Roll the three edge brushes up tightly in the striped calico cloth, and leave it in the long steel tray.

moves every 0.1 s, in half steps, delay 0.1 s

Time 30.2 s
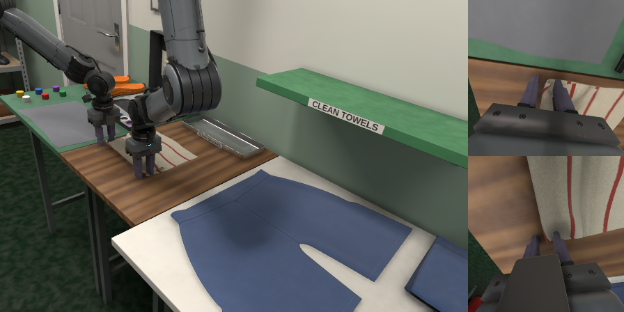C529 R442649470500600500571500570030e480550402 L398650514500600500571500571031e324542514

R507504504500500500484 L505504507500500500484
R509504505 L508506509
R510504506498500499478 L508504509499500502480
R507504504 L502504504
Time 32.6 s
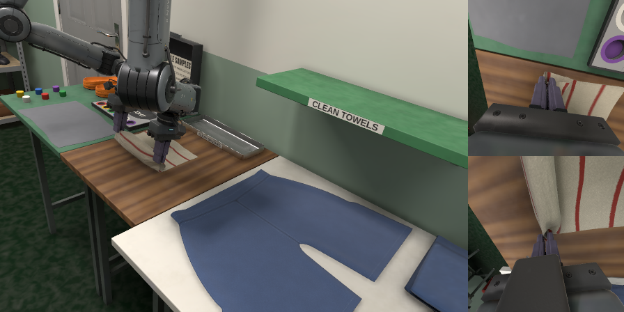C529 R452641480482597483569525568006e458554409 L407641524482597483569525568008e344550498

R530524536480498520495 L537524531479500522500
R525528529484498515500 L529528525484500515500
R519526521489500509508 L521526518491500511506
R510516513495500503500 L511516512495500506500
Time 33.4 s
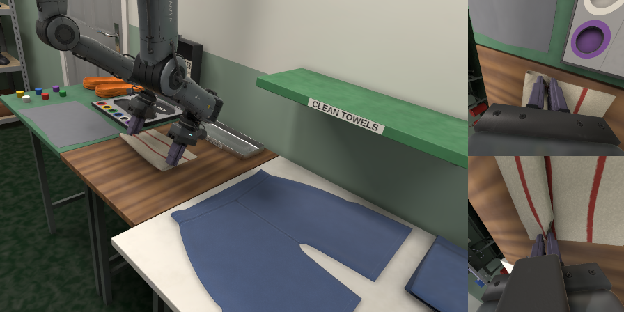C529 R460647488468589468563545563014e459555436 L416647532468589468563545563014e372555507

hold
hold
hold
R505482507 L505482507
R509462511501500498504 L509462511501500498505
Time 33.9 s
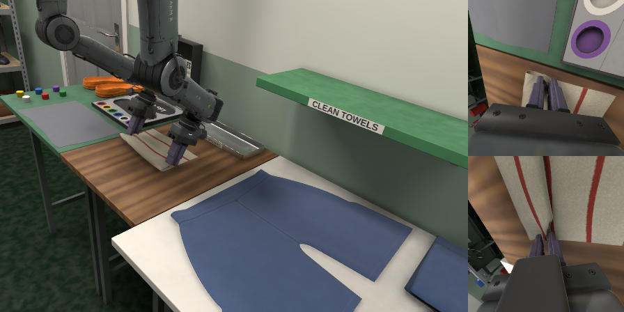C529 R460647488468589468563545563014e459555436 L415647532468589468563545563014e372555507

R505454504509500492500 L505454504511500491500
R493458489517500480512 L491458492517500483513
R480474475522500474500 L473476477522500477500
R471490470526500472500e539500368 L467492471528500474500
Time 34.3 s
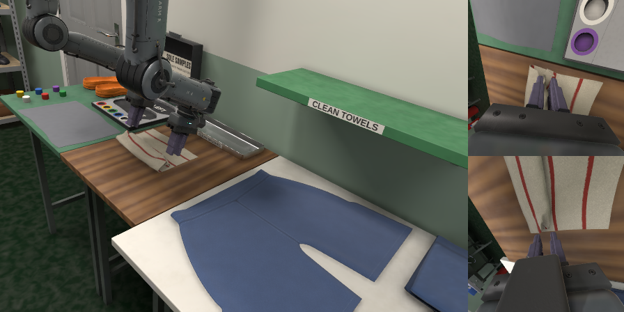C529 R460637488478595477567532567026e452555430 L415637532477594477567533567015e367555499

R463498469528500474504e583488366 L466498469529500472508e340464527
R461500469525500477500e607478396 L470498467523500473500
R467500471523500480500 L475498471519502477500
R482500482515500489500 L485500484513502485500
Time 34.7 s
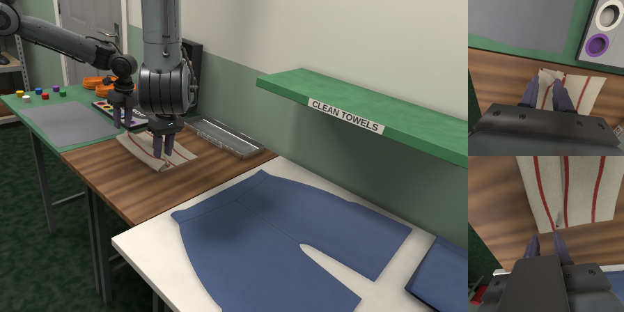C529 R453637481497600495571505570030e468553404 L408637525495600496571506571030e336548503

R495500490 L492500494
hold
hold
R492532491 L492534491
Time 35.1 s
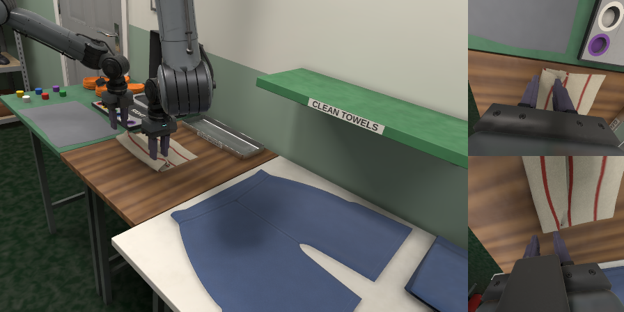C529 R451636479500600500571500571030e477550401 L407636523500600500571500570030e327544511

R487562481 L487562484
R493558486 L489556491
R500538497 L497538497
R499524502 L499526502
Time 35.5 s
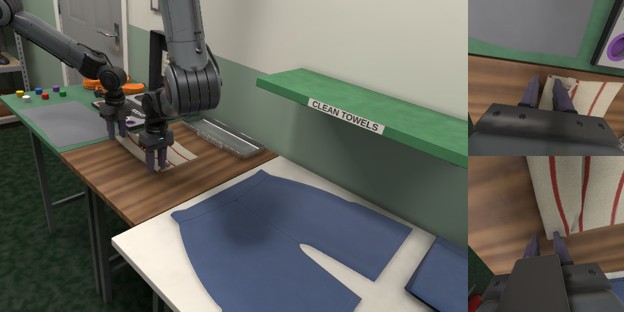C529 R450647477500600500571500571030e481550404 L405647521500600500571500570030e329544515

R500516500500500500492 L500516500500500500492
R503508503 L503508503
R506508502500500500484 L503506505500500500485
R506508505 L505504507
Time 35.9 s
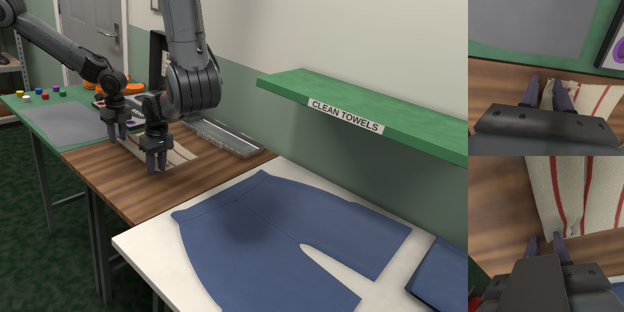C529 R450649477500600500571500570029e481551405 L405650521500600500571500570029e330545515

R507506504499498502485 L506504508500498500479
R503506500 L502506504
R503508500497500500495 L502506504499500502500
R504506501
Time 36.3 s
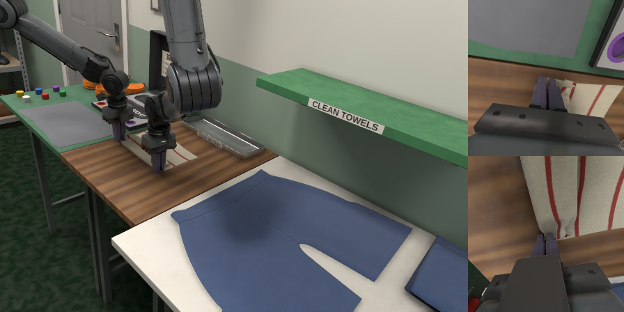C529 R451649479500600501571500571003e481551406 L407650523501600501571499571008e331546515

R506506500 L502506504
hold
hold
hold
hold
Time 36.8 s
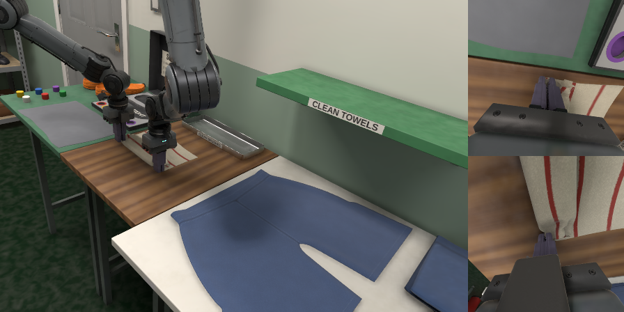C529 R451649479500600500571500571003e480551406 L407650523500600500571500570008e332546515

hold
R506502500 L502498504
R506496500 L502494504
R504496498 L502494501500500500495
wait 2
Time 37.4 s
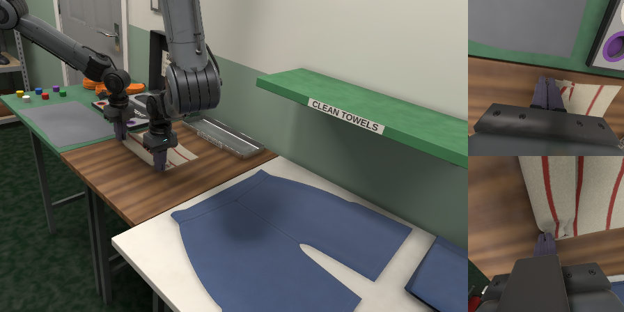C529 R452648479500600500571500571003e480551406 L408649524500600500571500571006e332546515

hold
hold
hold
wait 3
L498502499
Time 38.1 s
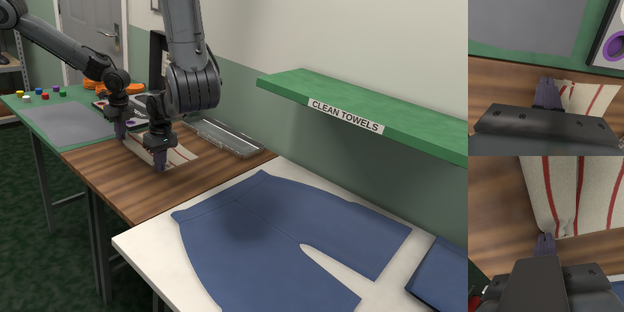C529 R452648479500600500571500571003e480551406 L408648524500600500571500571003e332546515

R498502499
hold
hold
hold
R506486505496500505500 L506486505495500506500
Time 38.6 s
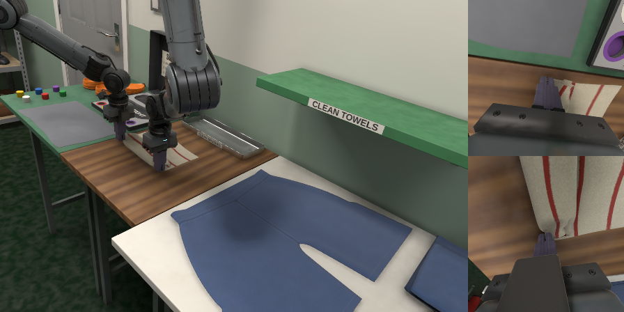C529 R452649479500600500571500571003e480551406 L408648524500600500571500571003e331546515

R512470513491500511500 L514472512490500512500
R525464524484500515500 L523466522484500515500
R532466530479500519500 L528466532480500520500
R538480532476500522500 L534480537479500524500
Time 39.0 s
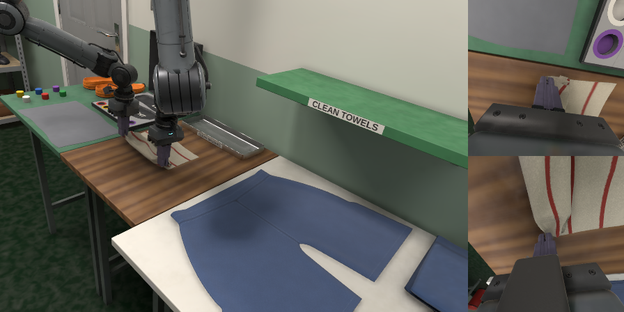C529 R455643482493600494570510570002e472553408 L410644526493600493571510570002e338549508

R540498534475500523500 L538496535478500526500
R535514535475500523500 L538512535476500525500
R530524536479498522500 L537522534479500522500
R525528529484498515500 L530528526484500515500
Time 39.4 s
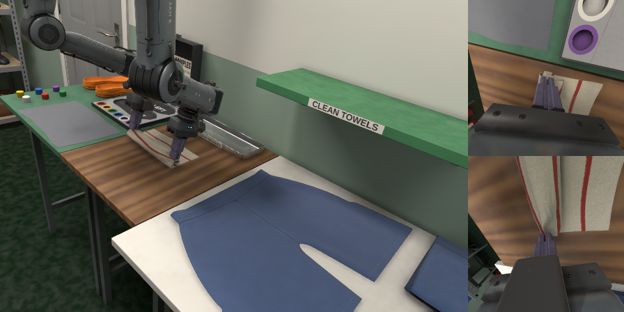C529 R463642489476594476567534566002e460555431 L418642534476594476566534566002e367555504

R520526520489500509512 L521526518491500511512
R512516510 L512516510
R506506505 L506506508
hold
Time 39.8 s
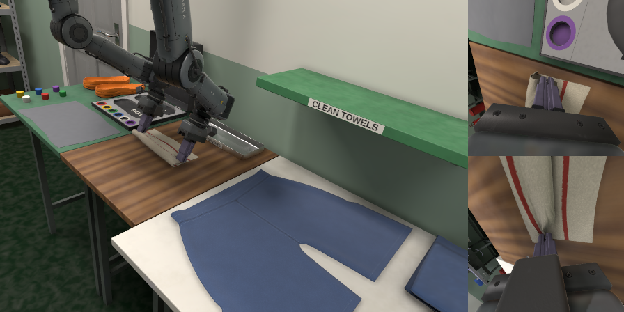C529 R467647495468589468563546563003e468552445 L423647539468589468563546563002e379555514

R500500500
R502500501
hold
hold
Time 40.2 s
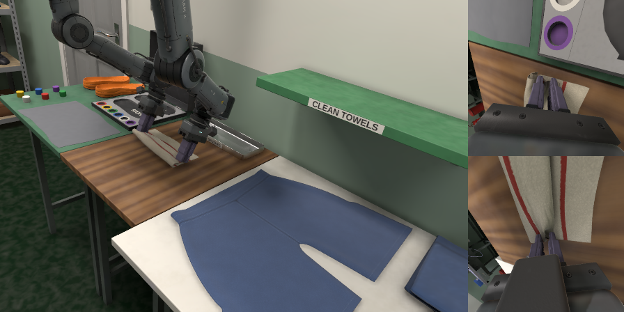C529 R467647495468589468563545563014e469552445 L423647539468589468563545563014e379555515

hold
R506480508 L506482505
R511462512501500498504 L511464509501500498504
R505454504508500491500 L505456504509500489500
R492458488517500480512 L490458494518500482512
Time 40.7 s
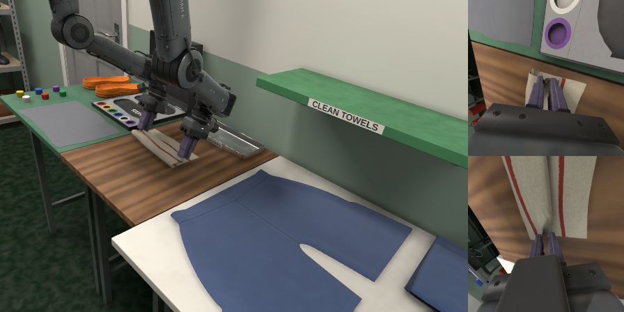C529 R469643496469590469563544563015e467552446 L424643540468590469563545563014e380555513

R475476471525500474500 L468474476525500477500
R467492464529500469500e513508349 L463492466530500471500e353488472
R460496463529500469504e557494346 L463498463530500468504e332474506
R456498468526498475500e583482384 L467498464525502474500e353464540
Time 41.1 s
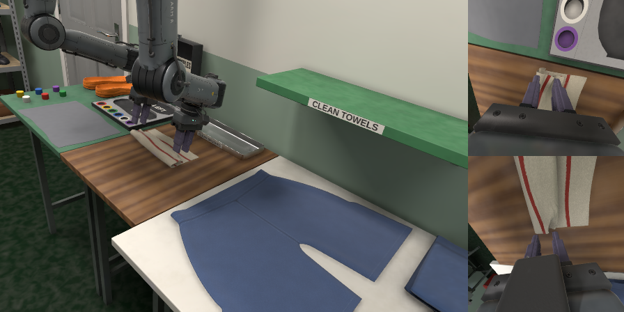C529 R466637492487598485570520569027e462556423 L420637537485598486569520570026e358554502

R470500477521498484500e582478428 L478496473518502479500e394464554
R488500487512500492500 L490498487e447478534
Le487492510
hold
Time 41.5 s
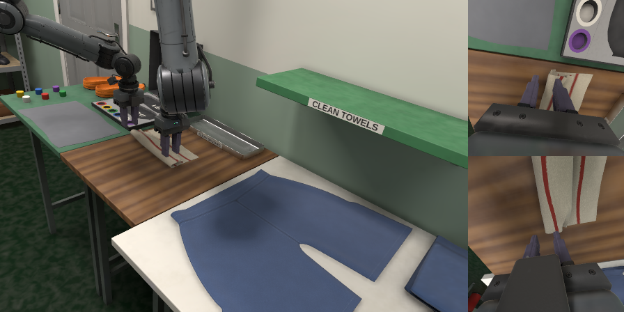C529 R459637486500600500571500571031e477552406 L414637531499600500571500570030e335548511

hold
R496532502 L504532501
R492560501 L509560502
R497556500 L507556504
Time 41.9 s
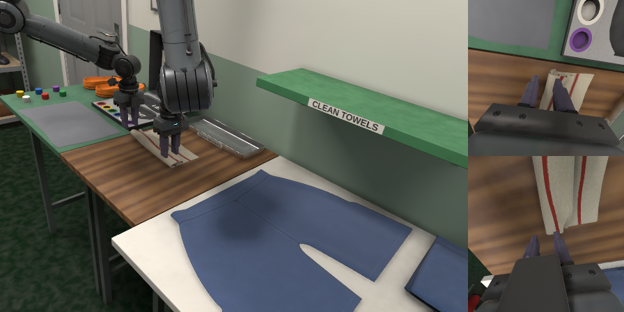C529 R458639486500600500571500571031e478551407 L415640530500600500571501570030e336548512

R500538500 L503540500
R498526499 L498526499
R500518500500500500492 L500516500501500498492
R502510501 L502510501
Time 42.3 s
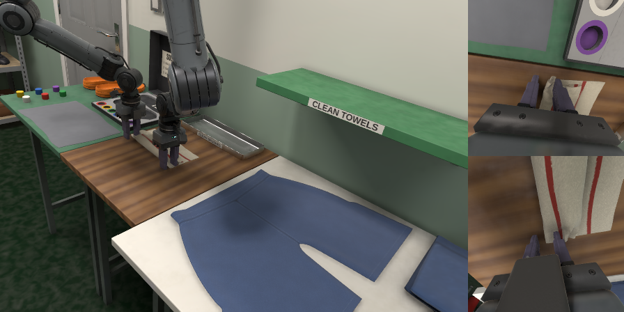C529 R458649486500600500571500571031e481552412 L416649531500600500571500570030e340549517

R506510502499500502484 L502508504500500500484
R507510504 L505508507
R506510502499500502485 L502508504499500502493
R501510498 L502508504
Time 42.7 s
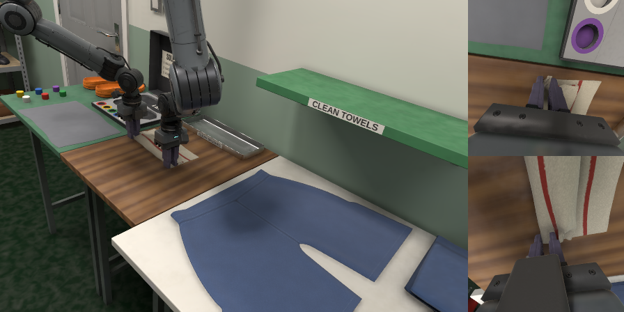C529 R459649488500600501571499571014e481552412 L417649532501600501571499570014e340549517

R504510498 L502508504
R506510500 L502508504
L502508504
hold
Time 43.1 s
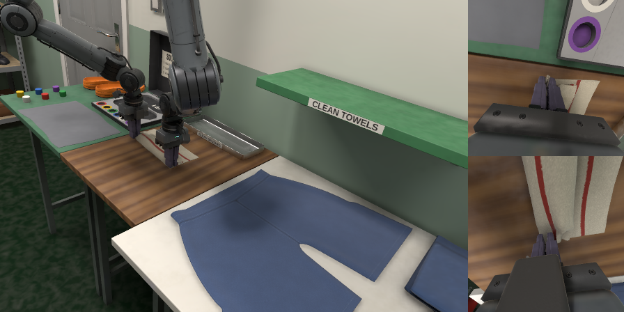C529 R460649489500600501571500571008e481552413 L418649533501600500571499570008e342550517

hold
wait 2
R506504500 L499502504
R506498500 L499496504
R503498500498500499495
